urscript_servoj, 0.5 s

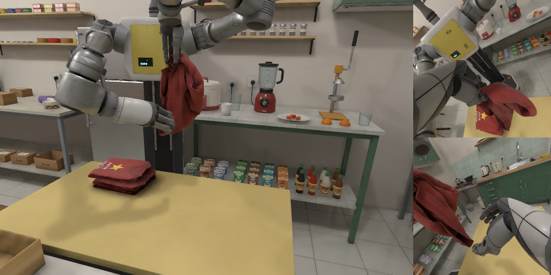R joints 71 7 -25 32 100 -96 -20, 650 74 282, -79 26 -56, 31 95 0, 65, tips 12 10 134, 24 92 135, 6 91 135, -12 92 131. L joints 89 48 -60 98 138 -109 -93, 523 123 452, 0 0 -100, 99 12 0, 0, tips 17 -40 135, 27 -55 136, 5 -55 136, -12 -51 131. Torso joints 850. Base. Camera 1389 186 472, -95 5 -31, 4 100 2
servoj([1.2465, 0.1190, -0.4329, 0.5666, 1.7512, -1.6840, -0.3451]) # right
rq_move(95) # right
set_thumb([0.012, 0.010, 0.134]) # right
set_index([0.024, 0.092, 0.135]) # right
set_middle([0.006, 0.091, 0.135]) # right
set_ring([-0.012, 0.092, 0.131]) # right
servoj([1.5456, 0.8447, -1.0415, 1.7101, 2.4055, -1.8990, -1.6145]) # left
rq_move(255) # left
set_thumb([0.017, -0.040, 0.135]) # left
set_index([0.027, -0.055, 0.136]) # left
set_middle([0.005, -0.055, 0.136]) # left
set_ring([-0.012, -0.051, 0.131]) # left
set_torso([0.850])
set_base([0.000, 0.000, 0.0000])

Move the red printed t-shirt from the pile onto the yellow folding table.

servoj([1.0785, 0.1480, -0.4538, 0.8326, 1.8170, -1.6530, -0.1629]) # right
set_thumb([0.011, 0.010, 0.134]) # right
set_ring([-0.011, 0.093, 0.131]) # right
servoj([1.5465, 0.8439, -1.0417, 1.7086, 2.4056, -1.9008, -1.6147]) # left
set_thumb([0.021, -0.075, 0.118]) # left
set_index([0.020, -0.034, 0.126]) # left
set_middle([0.006, -0.043, 0.130]) # left
set_ring([-0.012, -0.052, 0.131]) # left
set_base([0.000, 0.000, 0.0001])
